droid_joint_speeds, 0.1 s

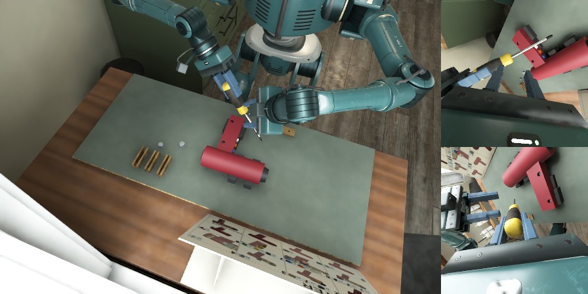R joints 91 53 -82 123 -84 52 89, 420 -52 209, 23 67 -71, -23 -67 -70, 28. L joints 91 26 -82 79 -55 82 -8, 469 11 199, -30 -55 -78, 79 32 -53, 44. Torso joints 346. Base. Camera 973 99 839, -51 -16 -85, -36 93 3

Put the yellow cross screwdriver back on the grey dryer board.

[0.00, 0.00, 0.00, 0.00, 0.00, 0.00, 0.00, 0.83, -0.17, 0.22, 0.29, 0.46, -0.23, -0.19, -1.20, 0.60, 0.000, 0.000, 0.000, 0.00]
